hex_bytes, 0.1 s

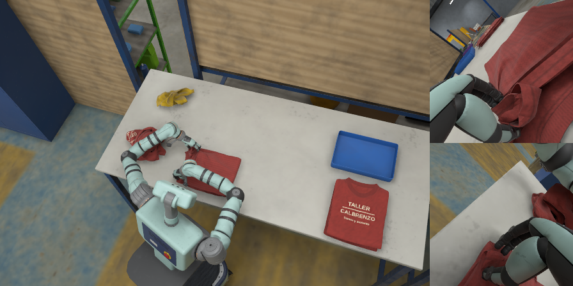R -381 2004 948, 8 100 -4, -90 9 42, 31, tips 13 18 105, 17 62 106, 3 62 105. L -311 2003 1141, 17 98 -5, -93 18 31, 32, tips 12 -17 105, 18 -62 106, 3 -62 105. Base. Camera 2877, -8 86 51, 100 9 0

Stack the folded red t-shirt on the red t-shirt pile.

80080080080080080091C8008008008008008008008008008008008008008008009468008008008008177FB800800800800800800
